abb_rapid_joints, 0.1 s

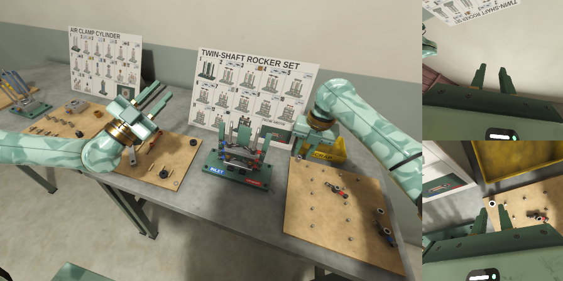R joints 73 16 -60 60 100 -120 -95, 597 -158 65, -1 -1 -100, -14 -99 1, 25. L joints 94 74 -123 127 -60 -68 132, 497 250 278, 83 -42 37, 20 84 50, 30. Torso joints 336. Base. Camera 144 22 523, 66 19 -72, 27 -96 0
T_ROB_R: MoveAbsJ [73.0,16.3,-59.8,60.3,99.6,-120.3,-94.7], vmax, fine, tool0;
T_ROB_R: g_MoveTo 25.1;
T_ROB_L: MoveAbsJ [93.9,74.4,-122.8,126.7,-59.9,-68.0,132.3], vmax, fine, tool0;
T_ROB_L: g_MoveTo 29.7;
Set_torso [335.9];
Set_base [0.0,0.0,0.0];

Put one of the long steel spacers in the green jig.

T_ROB_R: MoveAbsJ [71.3,15.6,-59.8,58.6,96.4,-117.1,-97.5], vmax, fine, tool0;
